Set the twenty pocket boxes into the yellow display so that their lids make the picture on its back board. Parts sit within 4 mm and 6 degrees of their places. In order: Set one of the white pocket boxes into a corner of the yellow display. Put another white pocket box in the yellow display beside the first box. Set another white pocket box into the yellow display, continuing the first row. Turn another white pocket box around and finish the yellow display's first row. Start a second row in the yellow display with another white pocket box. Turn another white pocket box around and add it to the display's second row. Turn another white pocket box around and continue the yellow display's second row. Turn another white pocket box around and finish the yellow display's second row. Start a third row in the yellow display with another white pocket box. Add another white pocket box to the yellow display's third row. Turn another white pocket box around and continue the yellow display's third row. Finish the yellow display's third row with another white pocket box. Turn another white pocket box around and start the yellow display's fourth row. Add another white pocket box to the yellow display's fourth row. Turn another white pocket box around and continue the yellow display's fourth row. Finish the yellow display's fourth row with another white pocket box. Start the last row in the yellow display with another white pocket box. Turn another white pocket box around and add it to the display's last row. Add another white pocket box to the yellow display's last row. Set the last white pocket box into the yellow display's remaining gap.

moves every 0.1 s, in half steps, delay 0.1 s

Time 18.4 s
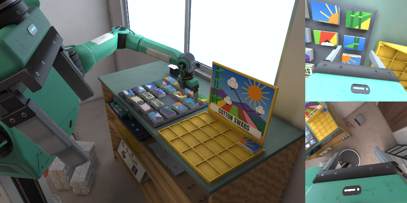C531 R481543308537592514516509402110e389525250 L543656516514599508553499415090e453580549

L495500609
L507500598502498500500
L516502580
L520502553
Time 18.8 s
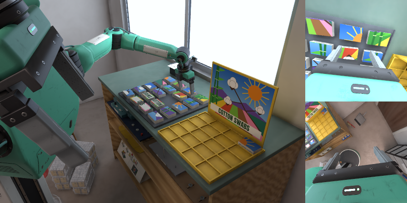C531 R481543308537592514516508402110e389525250 L542656539514599508554499416090e446581552

L517500529
L510498510
hold
hold
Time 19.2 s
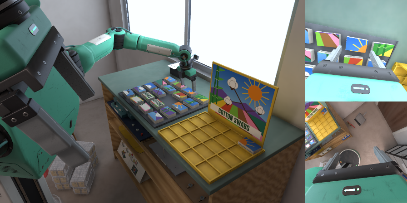C531 R481543308537592514516508402110e389525250 L546657547513599508554500416090e448581551

hold
hold
hold
L499498496
hold
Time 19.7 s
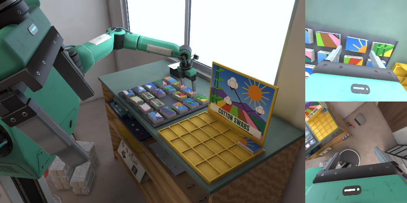C531 R481543308537592514516508402110e389525250 L546657547514599509554500416090e448581551

hold
hold
Re502500500 L498514498e511494496
L498530500
